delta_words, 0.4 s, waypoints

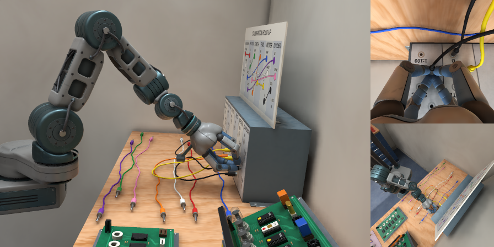R 172 349 999, 80 60 1, 41 -56 72, 7, tips 0 -18 155, 16 0 155, 0 9 151, -9 0 152. Base. Camera 447, 1 23 97, 100 -6 0

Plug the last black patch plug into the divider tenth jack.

R right 12 up 1 tipright 2 close 7t500526483i462500470m500472476r529500476
